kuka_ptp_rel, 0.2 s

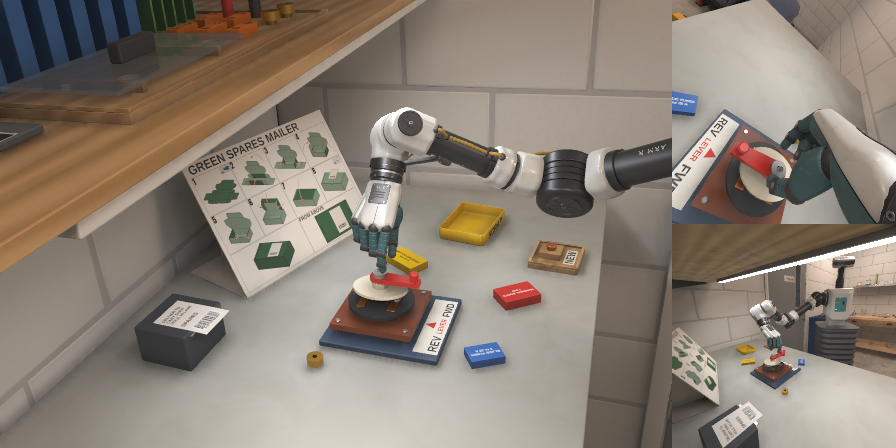R joints 41 47 74 74 -99 -56, 505 -470 1005, 0 0 -100, 59 81 1, 24, tips 15 20 124, 15 73 125, 6 44 74, -10 40 66, -21 39 59. Torso joints 377. Base. Camera 805 564 1620, -18 -88 -45, -97 24 -8

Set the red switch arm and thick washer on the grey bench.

PTP_REL {A1 -0.09, A2 0.03, A3 0.07, A4 0.05, A5 0.04, A6 0.02}
GRIP(25.5)
SET_thumb({thumb_x -0.7, thumb_y -4.5, thumb_z 0.8})
SET_index({index_x -0.7, index_y 5.9, index_z 0.8})
SET_middle({middle_x 0.0, middle_y 0.2, middle_z 1.5})
